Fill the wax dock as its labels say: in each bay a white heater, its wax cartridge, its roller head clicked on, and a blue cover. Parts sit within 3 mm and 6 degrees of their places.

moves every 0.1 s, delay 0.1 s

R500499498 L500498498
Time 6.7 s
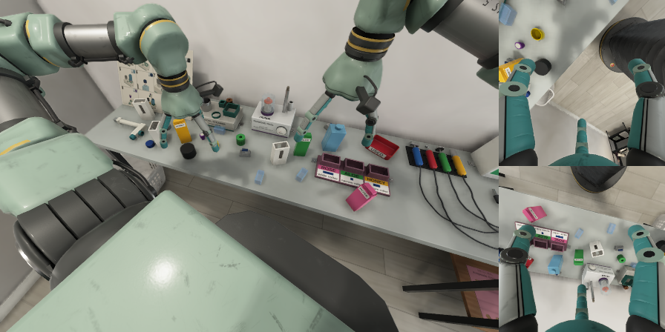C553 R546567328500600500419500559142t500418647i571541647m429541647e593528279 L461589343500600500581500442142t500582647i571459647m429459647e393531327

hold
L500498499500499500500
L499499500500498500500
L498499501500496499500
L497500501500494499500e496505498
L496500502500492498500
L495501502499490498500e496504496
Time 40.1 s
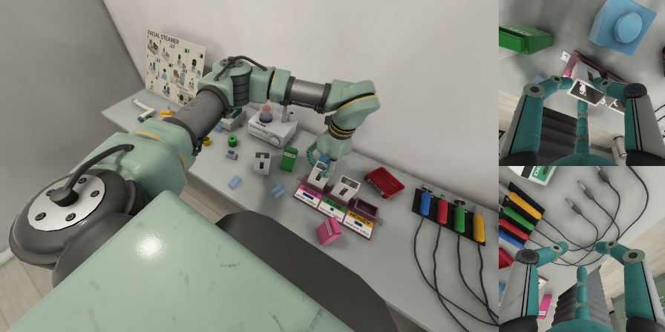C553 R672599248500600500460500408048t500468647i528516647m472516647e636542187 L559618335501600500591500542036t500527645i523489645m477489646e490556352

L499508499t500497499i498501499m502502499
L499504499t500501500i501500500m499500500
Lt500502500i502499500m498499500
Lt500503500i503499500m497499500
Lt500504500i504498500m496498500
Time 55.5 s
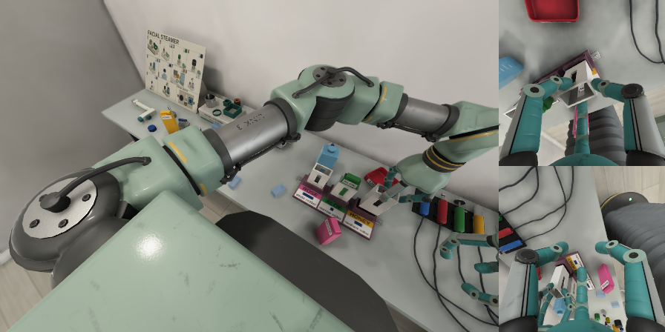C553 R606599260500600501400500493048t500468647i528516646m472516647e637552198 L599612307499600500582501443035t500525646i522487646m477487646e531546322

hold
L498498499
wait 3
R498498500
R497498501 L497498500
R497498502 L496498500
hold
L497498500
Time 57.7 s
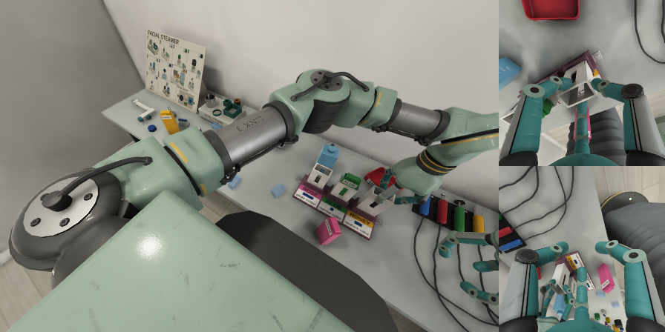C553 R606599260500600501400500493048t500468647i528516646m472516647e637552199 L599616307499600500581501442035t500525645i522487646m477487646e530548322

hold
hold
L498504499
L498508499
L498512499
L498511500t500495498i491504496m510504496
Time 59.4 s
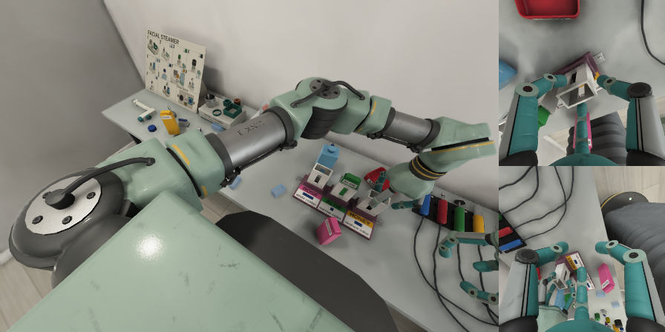C553 R605599261500600501400500493048t500468647i528516646m472516647e637552200 L599620307499600500581501442054t500535647i530483646m470483646e530551322

R468500516 L489461505500492499500e493481510
R457502523 L476454513500486500500
R449504527 L461457521500482500500
R445506529 L449468528500480500500
R444509530 L442479531500479500500
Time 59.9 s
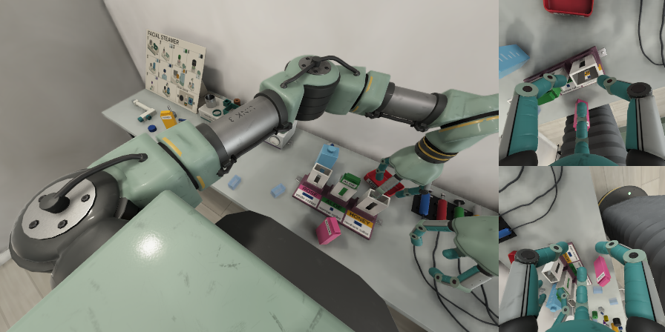C553 R591600269500600501400500493048t500468647i528516646m472516647e635556221 L591605312500600500590500456054t500535647i530483646m470482646e520542333

R444512529 L438488533500478500500
R445514528 L438494533500478500500
R447515527 L438498533500478500500e442506534
R449516526 L438500533500479501500e440508530
R456515522 L437501534500479501500
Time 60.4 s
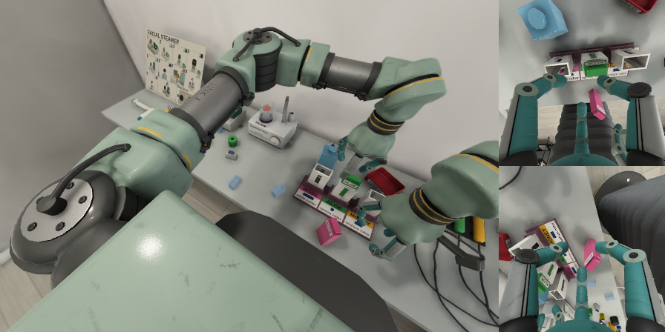C553 R568606281500600500400500493048t500468647i528516646m472516647e625563247 L566601326501600500599500486054t500535647i530483646m470482646e496542349

R465513517500501500500 L437500534500479501500
R476509512 L437500534500478500500
R485506506 L438500533500478500500
R493502503 L439500533500478500500
R497500500 L439500533500479501500
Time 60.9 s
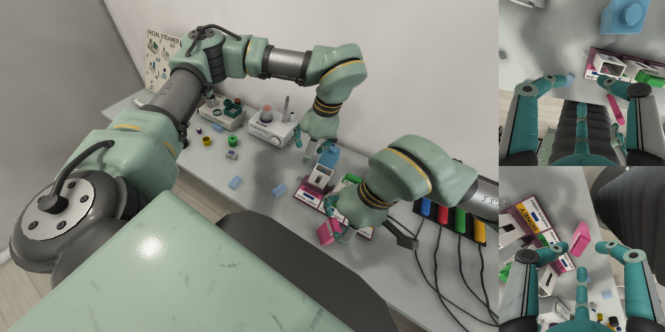C553 R556611287500600500400500494048t500468647i528516646m472516647e617566257 L537602343500600500598500521054t500535647i530483646m470482646e469543356

L439500533500479501500
L439501533500479500500
L439501533500478500500
L439500533500479500500
L439500533500479500500
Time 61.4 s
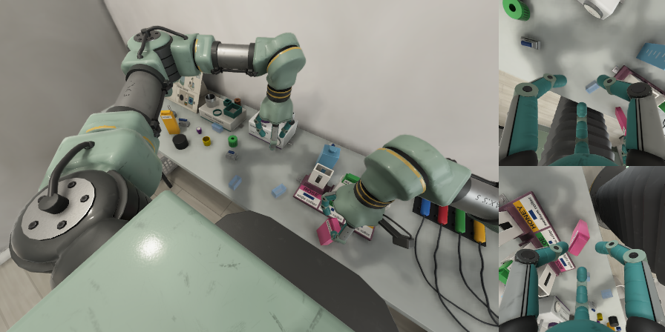C553 R556611288500600500400500494048t500468647i528516646m472516647e617566257 L514603356500600500588500548054t500535647i530483646m470482646e441545355

L439500533500479500500
L439500533500478501500
L439500533500478501500
L439499533500478501500
L439500533500479500500
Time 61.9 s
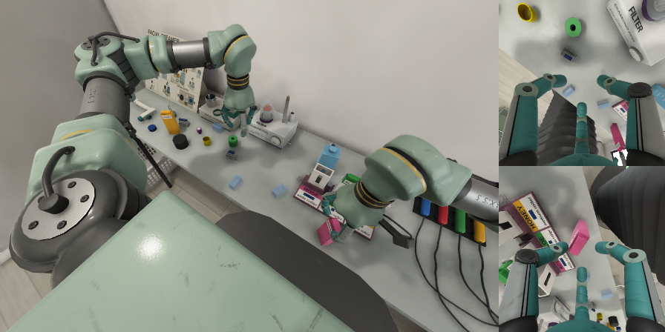C553 R556611288500600500400500494048t500468647i528516646m472516647e618566257 L489603371500600500569500573054t500535647i530483646m470482646e420546348

L439500533501479500500
L439500532501479500500
L439499532501478501500
L439499533500478501500
L439500533500478501500
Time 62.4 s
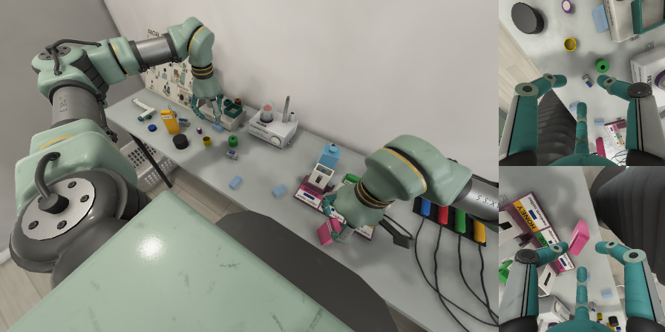C553 R557611288500600500400500494048t500468647i528516646m472516647e618566257 L463604386500600500542500591054t500535647i530483646m470482646e407547341

L440501533500479500500
L440502532501479500500
L440503532501479500500
L443505530501480501500
L449509527500482501500
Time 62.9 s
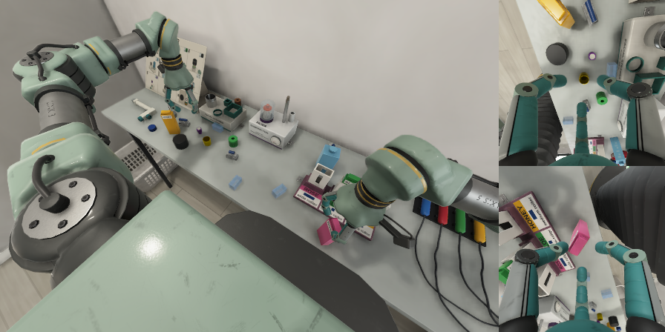C553 R557611288500600500400500494048t500468647i528516646m472516647e618566257 L437605401501600500512500599054t500535647i530483646m470482646e403547338

L462512520501486501500
L477514512501491500500
L489511504
hold
hold
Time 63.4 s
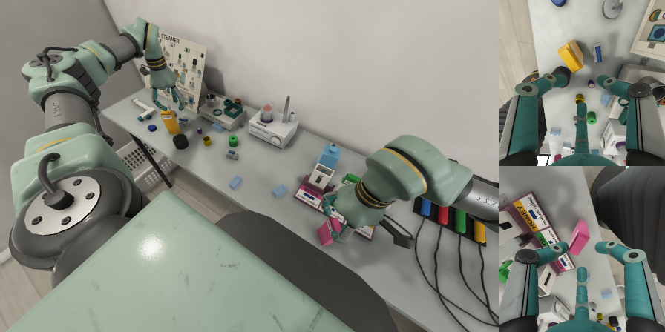C553 R557611288500600500400500494048t500468647i528516646m472516647e618566257 L424611408501600500496500600054t500535647i530483646m470482646e405549339

hold
hold
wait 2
R501499498 L503498498
hold
hold
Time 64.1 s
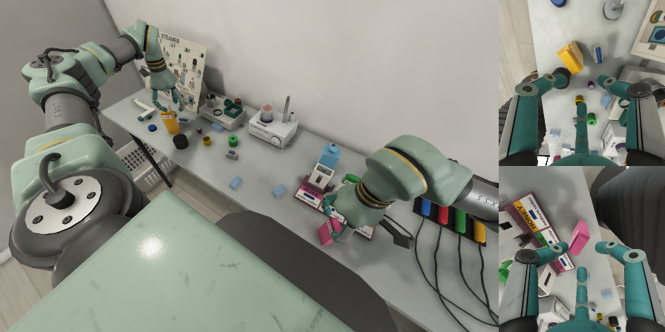C553 R557611288500600500400500494048t500468647i528516646m472516647e618566257 L425611408500600500496500600054t500535647i530483646m470482646e405549339

R501499498
hold
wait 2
R500507498500499500500
R500514498
R500521498
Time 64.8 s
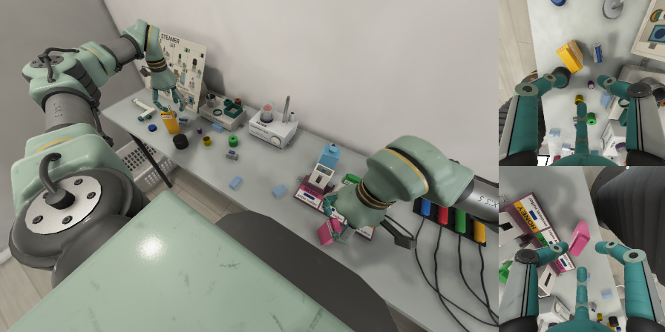C553 R557612287500600500400500493048t500468647i528516646m472516647e618568256 L425611408501600500496500600054t500535647i530483646m470482646e405549339

R501523499t500505500i497498500m504498500
R501520498t500513500i490494500m511494500
R500515499t500513500
R500508498t500506500i491495500m505497500
Rt500504498i497498498m503497498
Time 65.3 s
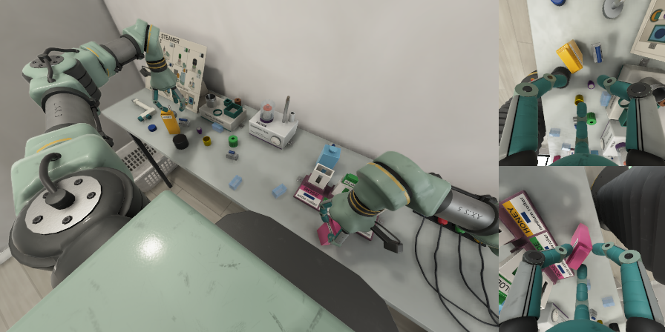C553 R557620287500600500400500493031t500477648i521513647m480513647e618573254 L425611408500600500496500600054t500535647i530483646m470482646e405549339

Rt500509495i491494495m509493494
Rt500516492i486490491m516489490
Rt500516493i485489491m517489491
Rm515489492
Ri488489493m512488493
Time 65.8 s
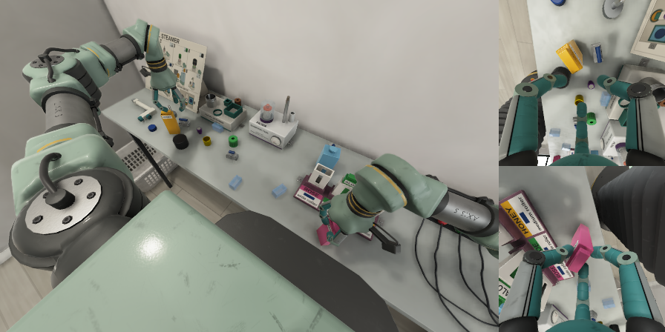C553 R557621287501600500400501493025t500478646i516512644m486512644e618573254 L425611408500600500496500600054t500535647i530483646m470482646e405549339

Rm510488494
R500497501
R500492504i489488494
R501482510500497500500
R502471516500492500500
R502462521500486500500t500516493i490488494m509488494
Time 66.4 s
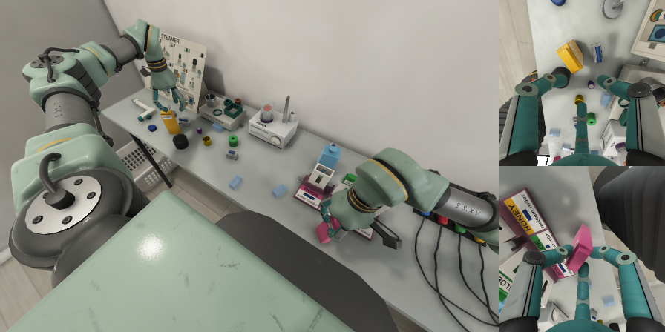C553 R557617290501600500401500490025t500477647i516512645m485512645e618569256 L425611408500600500496500600054t500535647i530483646m470482646e405549339

R502457524500482499500i487490492m513490492
R502455527501479499500
R502456529501478498500
R503457530501478499500
R503459531501478499500i491490494m510489494
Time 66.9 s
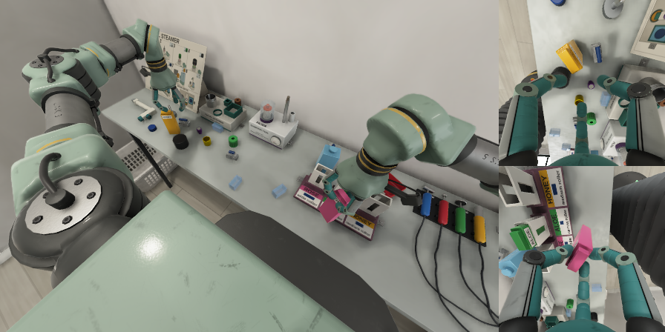C553 R559598304502600501409502459022t500477646i514512644m488512644e615551263 L425611408500600500496500600054t500535647i530483646m470482646e405549339

R503461534501478499500
R503465537501477499500
R503472540502477498500
R504481544502477499500m509488493
R504492544502479499500e478490518
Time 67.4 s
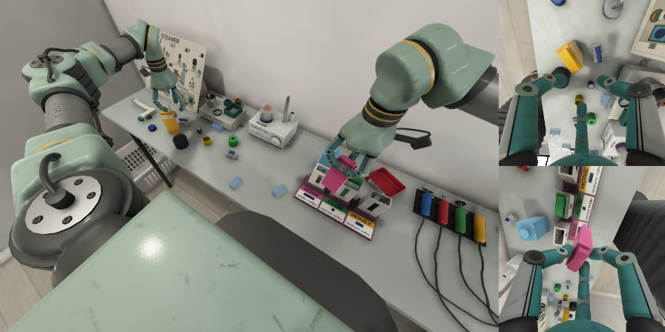C553 R560586319503600502425504434022t500477647i514511644m488512644e609537269 L425611408500600500496500600054t500535647i530483646m470482646e405549339

R504501541502481499500
R503508531502484499500
R502513519501488499500
R501512508501493500500
R501509501
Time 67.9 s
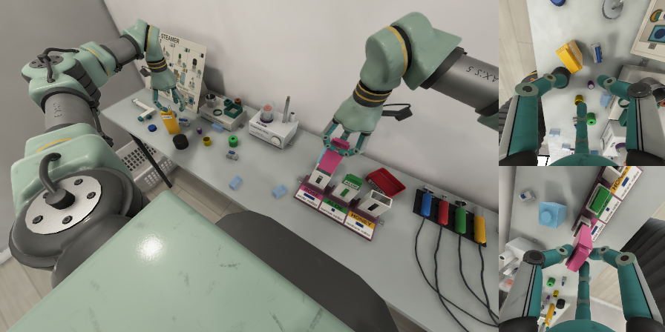C553 R561590332503600504442505419022t500477647i514511644m488512644e603538273 L425611407500600500496500600054t500535647i530483646m470482646e405549339

R501504499501499500500i492489494m508487493
R500502498
R500500498
hold
hold
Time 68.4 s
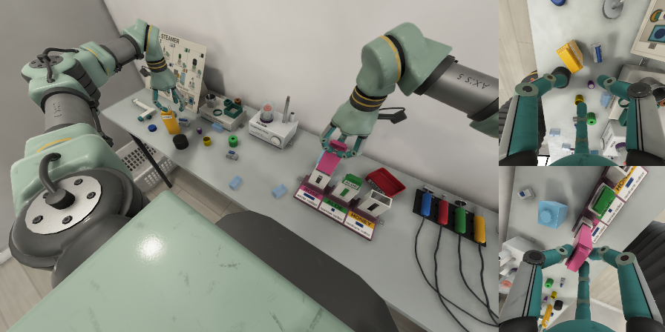C553 R561592332503600505442506418022t500477647i514511644m488511644e603539274 L425611408500600500496500600054t500535647i530483646m470482646e405549339

hold
hold
Ri493488495m507486494
R500497497
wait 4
R501500498501501499500
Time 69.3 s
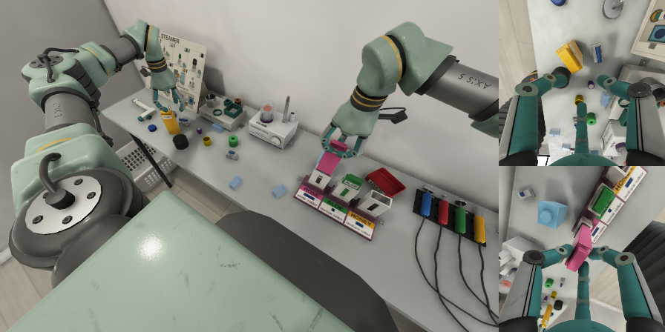C553 R561591332503600505442506418022t500476647i514511644m487511644e603539273 L425611408500600500496500600054t500535647i530483646m470482646e405549339

R501501497501502499500
R501503497501502499500
R500504497
R500505498501501500500
R500505498
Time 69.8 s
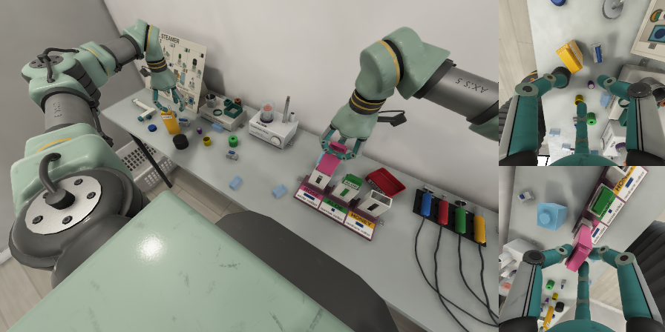C553 R562593332504600506441507420022t500476647i514511644m487511644e604540273 L425611408500600500496500600054t500535647i530483646m470482646e405549339

Rt500518492i494488495
hold
hold
hold
R500505498
R500513498
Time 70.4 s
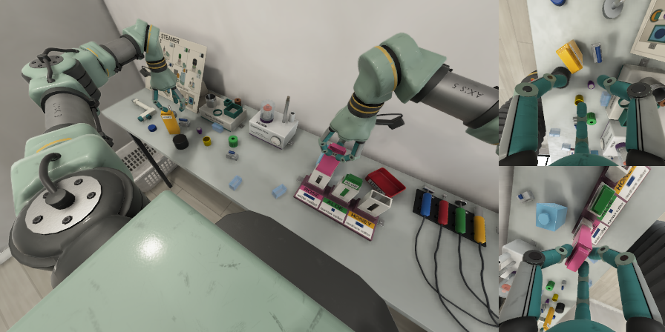C553 R562595332504600506440508420022t500476647i514511644m487511644e604541273 L425611408501600500496500600054t500535647i530483646m470482646e405549339

R500526498
R500534499
R500540498i495488495m506486494
R500539498
R500532498
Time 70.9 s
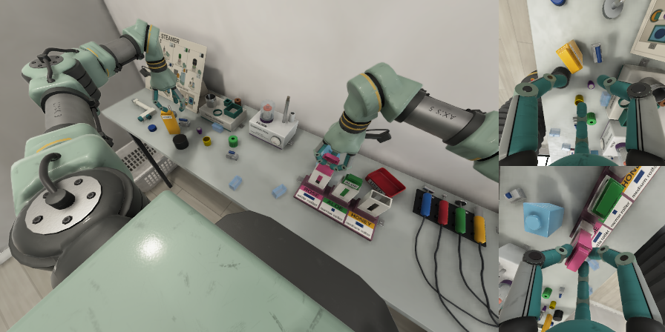C553 R561611332504600506441507420023t500476647i514511644m487511644e604551273 L425611408500600500496500600054t500535647i530483646m470482646e405549339

R500523498t500514494i496491497m505490496
R500512498t500505498i499497499m502496499
R500505498t500499500i501500500m499500500
Rt500498500i502501500m498501500
Rt500497500i503502500m497502500
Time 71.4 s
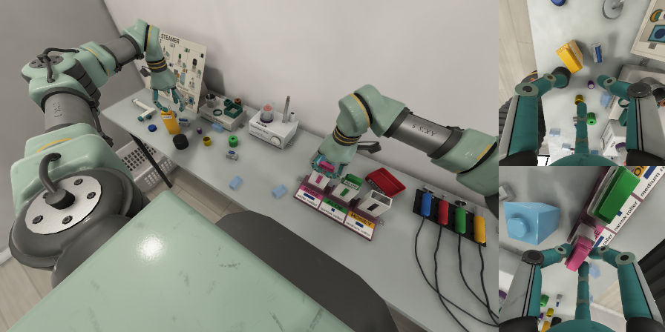C553 R562616332504600506440508420026t500474647i515511644m486512644e604555273 L425611408501600500496500600054t500535647i530483646m470482646e405549339

Rt500497500i504502500m496502500
Rt500496499i508503501m491503501
Rt500498500i508502502m491502502
Rt500499500
R500495498i504501501m496501501 L498497497t500499500i499500500m501501500
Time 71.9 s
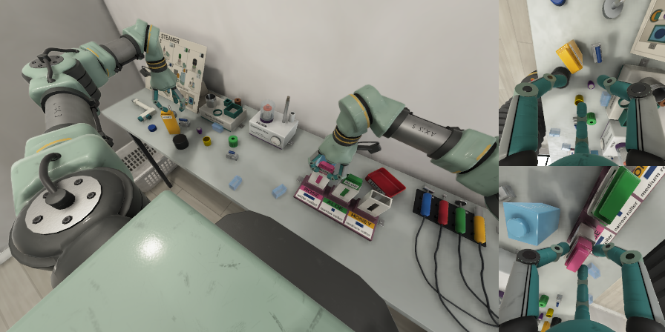C553 R562616332504600506440508420041t500470647i524514646m477514646e604555273 L425611408500600500496500600054t500535647i530483646m470482646e405549339

R500489498 L494495497t500495499i495503499m505503499
R504479493m498500500 L485491496500499500500t500499500i499500500m501500500
R510469483499501500500 L475488495500498500500t500495499i495503499m505503499
R519467470499502501500 L472491494500497500500t500500501i500500501m500500501
R526471457499502501500e533486470 L476499494t500497500i497502500m503502500
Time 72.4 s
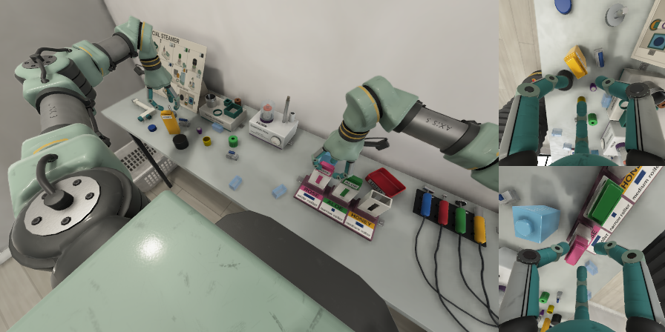C553 R564607327504600506440507421044t500470647i526515646m474515646e608549270 L418609407501600500494500600045t500531646i526485646m474485646e402548337

R532480448499502501500t500498499i502501500m498501500e538495462 L485505496500498501500t500501501i501499501m499499501
R536486443498503501500e539498456 L493507497t500501500
R537491442498503501500t500499500
R537494442498503501500
R536495442498503501500 L500500499
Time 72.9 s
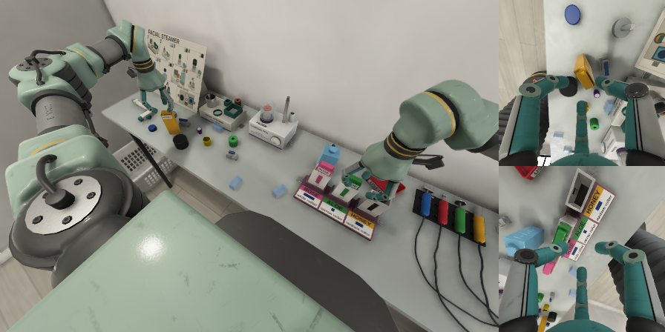C553 R578602305503600504437505423047t500468647i527516646m472516646e624548251 L414611406500600500492500600047t500532647i527484646m473484647e401549336

R535495442498503501500
R536495442498503501500
R536495442498503501500
R536495441
R536495442498502501500
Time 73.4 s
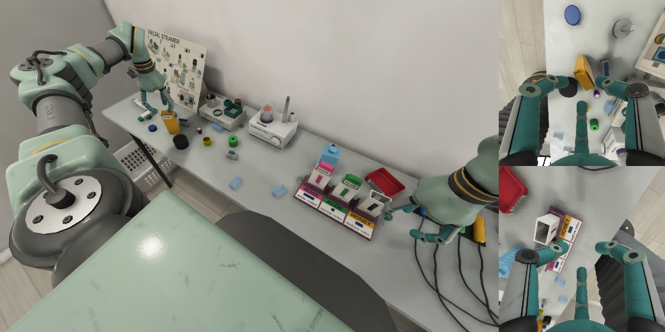C553 R593600281501600502433502426047t500468647i527516646m472516646e636547224 L414611407500600500492500600047t500532647i527484646m473484647e401549337

R534495445499502501500
R530496451499503501500
R524497461499502501500
R517497472
R510498483
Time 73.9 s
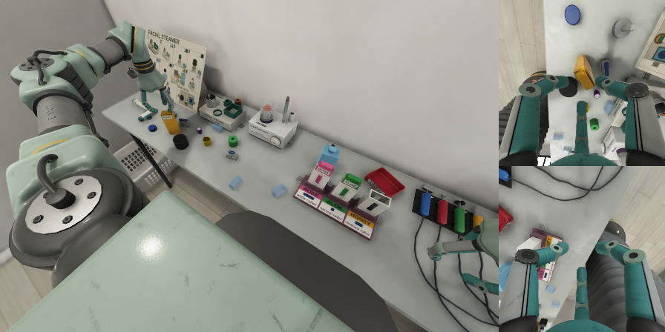C553 R606599261500600500431500427047t500468647i527516646m472516646e638546200 L414611407500600500492500600047t500532647i527484646m473484647e401549337

hold
R502499496
hold
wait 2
L500505498
L500513498
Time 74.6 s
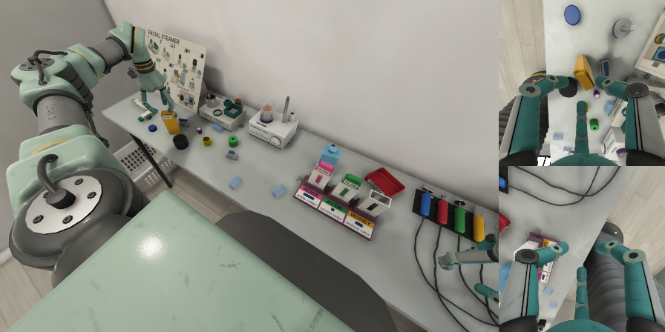C553 R606599260500600500431500427047t500468647i527516646m472516646e638546197 L414612407500600500492500600047t500532647i527484646m473484647e401549337

L500520498
L501522498t500496500i497502500m503502500
L501519499t500488500i490506500m510506500
L500514499t500488500i490506500m510506500
Lt500498499i498502499m503502499
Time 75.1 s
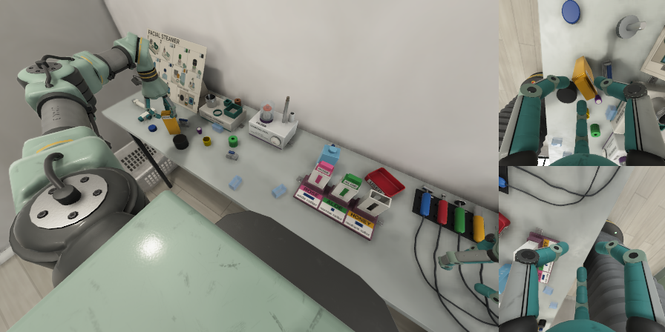C553 R606599260500600500431500427047t500468647i527516646m472516646e638546197 L414621407500600500492500600032t500524647i521487647m479487647e402552338

L500502498t500496497i494505496m506505496
Lt500490495i488509493m512509493
Lt500485494i484511492m515511492
Li486509493
Lt500485494i489510494
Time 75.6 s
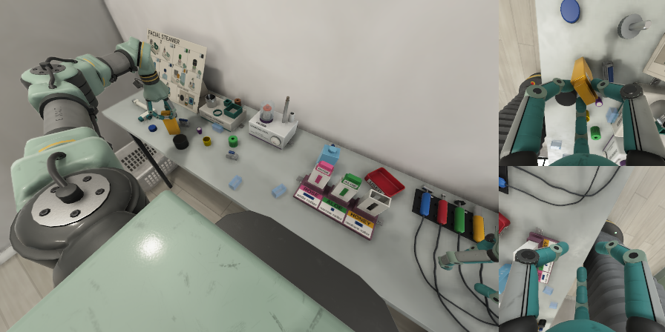C553 R606599260500600500431500427047t500468647i527516646m472516646e638546197 L414621407500600500492500600026t500524646i516489644m484489644e402552338

L500499498m510511494
Lt500485494i491511495
L500495498
L500488498
L505476496500501500500m509512494
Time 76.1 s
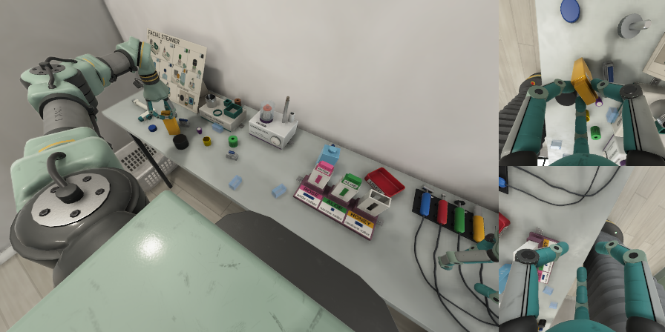C553 R606599260500600500431500427047t500468647i527516646m472516646e638546197 L414621407500600500492500600025t500524646i515489645m485489644e402552338

L515462490501503500500
L530454483501504500500t500484493i492511494m508512494
L543455475501505500500
L551460471500506500500
L556467469500506500500t500484493i493512494m508512494
